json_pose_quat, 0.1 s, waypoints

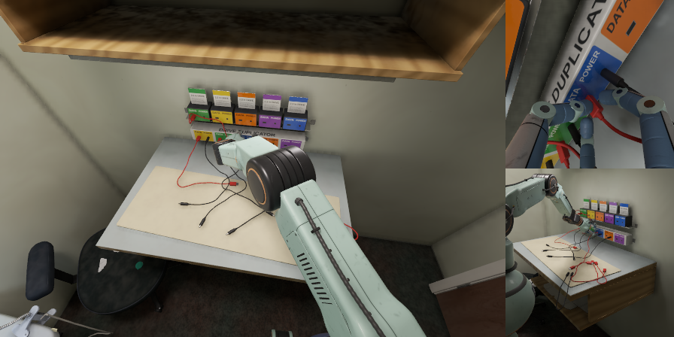R 725 372 914, 82 -4 -57, -57 3 -82, 20, tips 0 -4 141, 22 9 143, -24 10 144. Base. Head 8 50. Camera 46 221 1555, 64 9 -77, 14 -99 0
{"arm": {"position": [0.725, 0.372, 0.914], "rotation": [0.321, -0.611, 0.642, -0.334], "gripper": 0.020, "thumb": [0.000, -0.004, 0.141], "index": [0.022, 0.009, 0.143], "middle": [-0.024, 0.010, 0.144]}, "base": [0.000, 0.000, 0.000], "head": [0.141, 0.871]}

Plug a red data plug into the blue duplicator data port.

{"arm": {"position": [0.725, 0.371, 0.913], "rotation": [0.326, -0.606, 0.644, -0.335], "gripper": 0.017, "thumb": [0.000, -0.004, 0.142], "index": [0.021, 0.005, 0.148], "middle": [-0.021, 0.008, 0.146]}, "head": [0.135, 0.875]}
